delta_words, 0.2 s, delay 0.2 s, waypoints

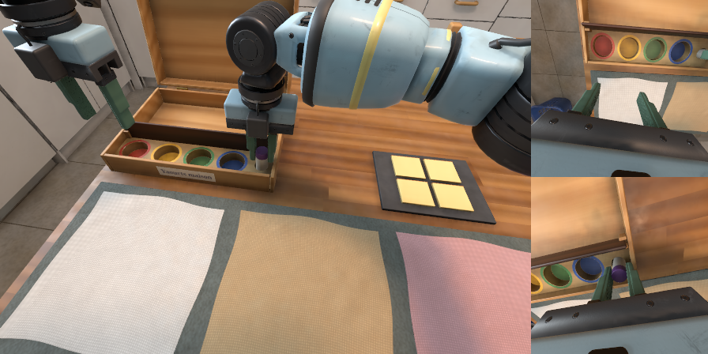R -6 337 343, 0 100 0, 99 0 -16, 24. L -246 228 317, 1 100 0, 95 -1 -32, 65. Base. Head 0 50. Camera 402, 0 77 64, 100 0 0

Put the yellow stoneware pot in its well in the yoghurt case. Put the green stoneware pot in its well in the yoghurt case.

R right 0 tipright 1 open 15 L right 0 tipaway 0 B500500500
